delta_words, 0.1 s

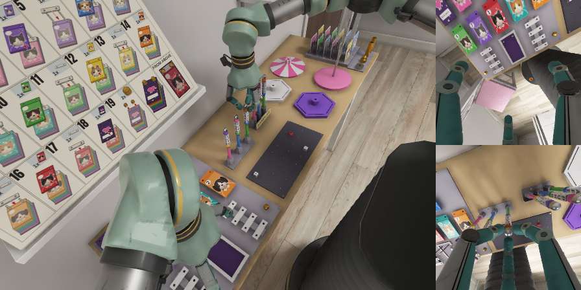R 17 510 545, 0 100 0, 99 0 10, 19, tips 0 -17 147, 15 8 146, -15 9 147. L -91 442 109, 0 100 0, 60 0 80, 142, tips 0 82 147, 71 -41 147, -71 -41 147. Camera 699, -11 79 61, 99 14 0

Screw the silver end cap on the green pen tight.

R away 1 ccw 39 close 1t500500500i500500500m500499500 L right 0
